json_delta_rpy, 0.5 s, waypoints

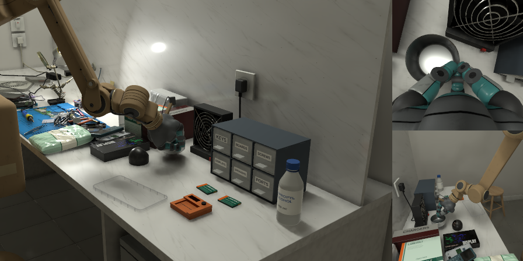R 551 -436 810, 69 3 -72, -11 -98 -14, 0, tips 0 -11 120, 8 5 119, -8 5 119. Camera -198 -1460 1279, 59 74 -32, 78 -62 1

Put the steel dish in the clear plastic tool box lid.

{"arm": {"position": {"x": -75.3, "y": -39.3, "z": 46.1}, "rotation": {"roll": 0.5, "pitch": 1.2, "yaw": -9.3}, "grip": 0.05, "thumb": {"thumb_x": 0.0, "thumb_y": 22.3, "thumb_z": -19.2}, "index": {"index_x": -21.8, "index_y": -12.9, "index_z": -23.9}, "middle": {"middle_x": 20.8, "middle_y": -11.9, "middle_z": -22.9}}}
